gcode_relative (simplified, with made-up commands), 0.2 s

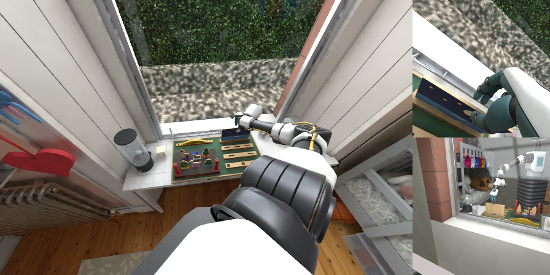R 346 -706 892, 0 0 -100, 77 -64 0, 19, tips 15 30 125, 24 64 126, 6 64 125, -10 40 66, -22 39 60. Base. Head -47 49. Camera 54 -83 1547, 44 -47 -76, -73 -68 -1

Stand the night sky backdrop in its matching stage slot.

G91 G1 X-0.1 Y0.4 Z-18.2 A0.0 B0.0 C0.0 S8.5
M100 (thumb) 0.0 1.1 0.0
M100 (index) 0.1 -1.1 0.1
M100 (middle) 0.0 -1.7 -0.7
